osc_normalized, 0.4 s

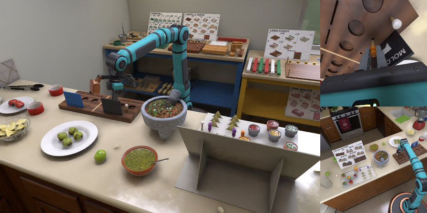R 693 29 90, 19 -6 -98, 31 95 0, 15. Base. Camera 1301 983 738, -60 -59 -54, -68 73 -5

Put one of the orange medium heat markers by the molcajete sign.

[0.001, 0.007, -0.007, 0.000, 0.000, 0.000, 1.00, 0.000, 0.000, 0.000]
